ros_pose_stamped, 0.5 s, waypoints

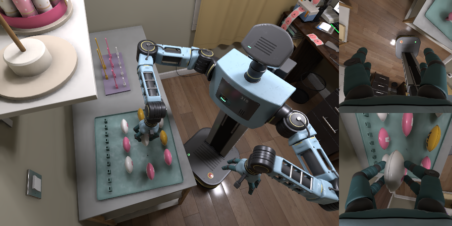R 495 -195 263, 22 -14 -97, -82 51 -26, 33, tips 18 -25 131, 19 24 131, -19 25 131, -19 -25 130. L 347 226 319, 0 0 -100, 0 -100 0, 112, tips 19 66 131, 19 -66 131, -19 -66 131, -19 66 131. Base. Camera 718 159 1157, -38 -35 -86, -72 70 3
right_pose: {position: {x: 0.4955, y: -0.1953, z: 0.2630}, orientation: {x: -0.481, y: 0.867, z: -0.115, w: 0.061}}
right_gripper: {position: 0.0328}
right_thumb: {thumb_x: 0.0184, thumb_y: -0.0249, thumb_z: 0.1306}
right_index: {index_x: 0.0186, index_y: 0.0241, index_z: 0.1307}
right_middle: {middle_x: -0.0186, middle_y: 0.0249, middle_z: 0.1309}
right_ring: {ring_x: -0.0186, ring_y: -0.0252, ring_z: 0.1304}
left_pose: {position: {x: 0.3467, y: 0.2257, z: 0.3189}, orientation: {x: 1.000, y: 0.000, z: -0.002, w: 0.002}}
left_gripper: {position: 0.1117}
left_thumb: {thumb_x: 0.0186, thumb_y: 0.0661, thumb_z: 0.1310}
left_index: {index_x: 0.0186, index_y: -0.0661, index_z: 0.1310}
left_middle: {middle_x: -0.0186, middle_y: -0.0661, middle_z: 0.1310}
left_ring: {ring_x: -0.0186, ring_y: 0.0661, ring_z: 0.1310}
base: {forward: 0.0000, left: 0.0000, turn_left: 0.000}

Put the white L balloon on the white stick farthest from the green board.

right_pose: {position: {x: 0.4932, y: -0.1993, z: 0.2636}, orientation: {x: -0.481, y: 0.867, z: -0.114, w: 0.062}}
right_gripper: {position: 0.0172}
right_thumb: {thumb_x: 0.0183, thumb_y: -0.0178, thumb_z: 0.1290}
right_index: {index_x: 0.0186, index_y: 0.0116, index_z: 0.1272}
right_middle: {middle_x: -0.0186, middle_y: 0.0125, middle_z: 0.1273}
right_ring: {ring_x: -0.0186, ring_y: -0.0131, ring_z: 0.1272}
left_pose: {position: {x: 0.3439, y: 0.2216, z: 0.3204}, orientation: {x: 1.000, y: 0.000, z: -0.001, w: 0.001}}
base: {forward: -0.0488, left: -0.0899, turn_left: 0.007}
